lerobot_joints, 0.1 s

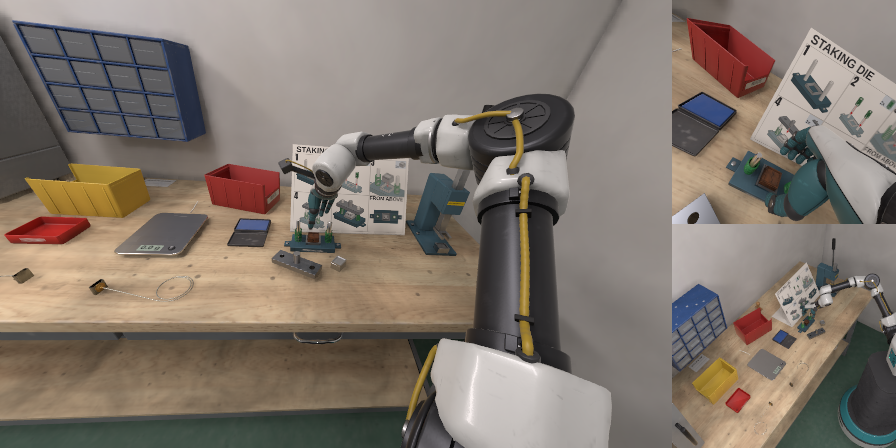R joints -12 129 87 -79 42 -117, 535 -467 113, 11 11 -99, 70 -72 0, 57, tips 15 11 124, 21 82 125, 4 83 125, -13 83 122, -28 86 109. Torso joints 239. Base. Head -48 27. Camera 120 -73 456, 54 -66 -53, -73 -67 10
{"j1.pos": -12.1, "j2.pos": 128.9, "j3.pos": 87.2, "j4.pos": -79.2, "j5.pos": 42.4, "j6.pos": -117.3, "grip.pos": 59, "thumb_x.pos": 15.3, "thumb_y.pos": 10.6, "thumb_z.pos": 124.0, "index_x.pos": 20.8, "index_y.pos": 82.4, "index_z.pos": 125.3, "middle_x.pos": 3.7, "middle_y.pos": 83.1, "middle_z.pos": 125.0, "ring_x.pos": -12.6, "ring_y.pos": 83.3, "ring_z.pos": 121.8, "little_x.pos": -27.5, "little_y.pos": 85.7, "little_z.pos": 108.9, "t1.pos": 238.7, "forward.pos": 0.0, "left.pos": 0.0, "turn_left.pos": 0.0, "pan.pos": -47.6, "tilt.pos": 26.8}

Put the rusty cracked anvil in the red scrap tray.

{"j1.pos": -17.7, "j2.pos": 128.6, "j3.pos": 85.7, "j4.pos": -81.5, "j5.pos": 38.3, "j6.pos": -117.1, "grip.pos": 59, "thumb_x.pos": 15.4, "thumb_y.pos": 10.3, "thumb_z.pos": 124.0, "index_x.pos": 21.0, "index_y.pos": 82.1, "index_z.pos": 125.3, "middle_x.pos": 3.7, "middle_y.pos": 82.9, "middle_z.pos": 125.0, "ring_x.pos": -12.7, "ring_y.pos": 83.1, "ring_z.pos": 121.8, "little_x.pos": -27.5, "little_y.pos": 85.7, "little_z.pos": 108.9, "t1.pos": 238.7, "forward.pos": 0.0, "left.pos": -0.1, "turn_left.pos": 0.0, "pan.pos": -47.5, "tilt.pos": 26.9}
